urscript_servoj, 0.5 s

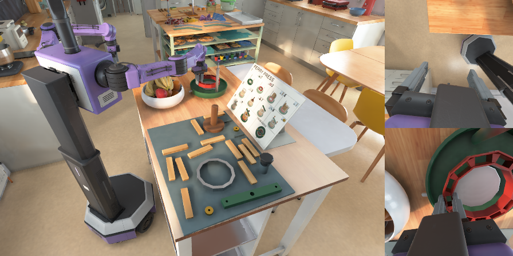R joints 89 33 81 49 -54 -99 -11, 655 -317 979, -1 0 -100, 84 -54 -1, 19. L joints 110 59 76 118 -46 -107 43, 443 215 1080, 0 0 -100, -74 -67 0, 94. Torso joints 829. Base. Camera -505 -974 1674, 66 41 -64, 52 -86 -1
servoj([1.5465, 0.5750, 1.4129, 0.8552, -0.9399, -1.7255, -0.1988]) # right
rq_move(203) # right
servoj([1.9214, 1.0303, 1.3182, 2.0549, -0.7991, -1.8637, 0.7545]) # left
rq_move(0) # left
set_torso([0.829])
set_base([0.000, 0.000, 0.0000])

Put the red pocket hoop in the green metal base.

servoj([1.5376, 0.5699, 1.4057, 0.8471, -0.9582, -1.6951, -0.2122]) # right
rq_move(255) # right
servoj([1.9218, 1.0316, 1.3182, 2.0563, -0.7986, -1.8638, 0.7545]) # left
set_base([0.000, 0.000, 0.0002])
